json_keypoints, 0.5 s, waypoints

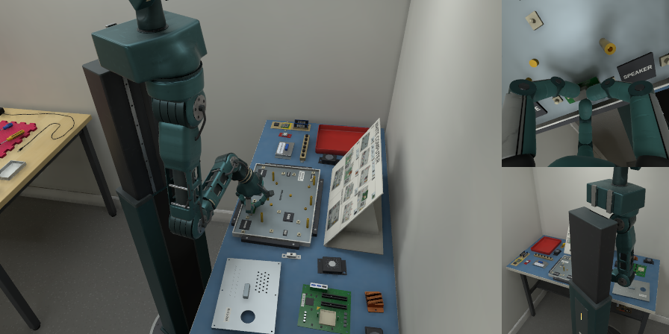R 44 259 26, 1 2 -100, -46 -89 -2, 12, tips 0 -17 136, 9 5 134, -14 8 136. Base. Camera 786 -492 1043, -55 56 -62, 74 67 -5
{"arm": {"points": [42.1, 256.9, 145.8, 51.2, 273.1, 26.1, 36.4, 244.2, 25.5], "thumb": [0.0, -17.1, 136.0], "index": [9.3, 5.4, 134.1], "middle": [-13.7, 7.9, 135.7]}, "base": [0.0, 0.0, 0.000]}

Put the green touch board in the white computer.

{"arm": {"points": [43.0, 256.4, 145.1, 55.0, 277.4, 25.5, 34.8, 238.1, 24.7], "thumb": [0.0, -22.3, 136.1], "index": [17.4, 10.2, 135.1], "middle": [-18.3, 10.8, 135.7]}, "base": [-0.4, 0.0, 0.001]}
